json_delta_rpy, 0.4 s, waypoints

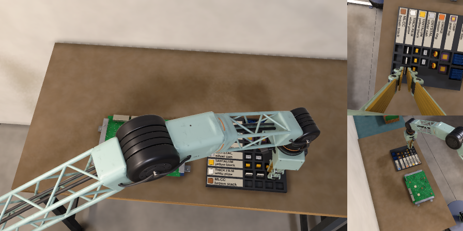R 453 -945 915, 0 0 -100, 100 -1 0, 13. Base. Camera -82 -637 2223, 49 4 -87, 7 -100 -1

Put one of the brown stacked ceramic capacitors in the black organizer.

{"arm": {"position": {"x": 25.8, "y": 66.9, "z": 28.7}, "rotation": {"roll": 0.0, "pitch": 0.1, "yaw": 0.0}, "grip": 0.10}, "base": {"forward": -0.1, "left": -0.1, "turn_left": 0.0}}
